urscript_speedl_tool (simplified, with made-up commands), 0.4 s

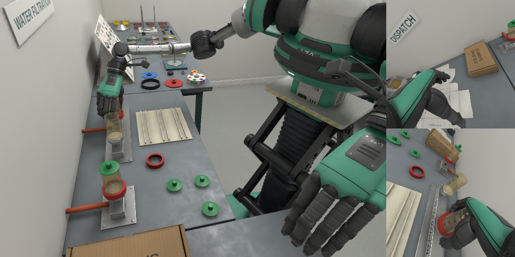R -271 493 751, -9 100 0, -13 -1 -99, 66, tips 14 6 124, 21 87 125, 4 87 125, -12 88 122, -28 89 109. L 191 298 207, -1 100 -1, 82 1 57, 96, tips 15 12 123, 21 -106 124, 4 -106 125, -13 -107 122, -28 -104 102. Camera 585, 2 60 80, 100 -3 0

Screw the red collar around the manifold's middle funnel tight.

right: speedl(in_tool([-0.001, -0.004, 0.003, -0.10, 0.02, -0.85]), a=5)
right: rq_move(80)
right: set_thumb([0.000, 0.000, 0.000])
right: set_index([0.000, 0.000, 0.000])
right: set_middle([0.000, 0.000, 0.000])
right: set_ring([0.000, 0.000, 0.000])
right: set_little([0.000, 0.000, 0.000])
left: speedl(in_tool([0.000, 0.000, 0.000, 0.00, 0.00, 0.00]), a=5)
left: rq_move(0)
left: set_thumb([0.000, 0.000, 0.000])
left: set_index([0.000, 0.000, 0.000])
left: set_middle([0.000, 0.000, 0.000])
left: set_ring([0.000, 0.000, 0.000])
left: set_little([0.000, 0.000, 0.000])
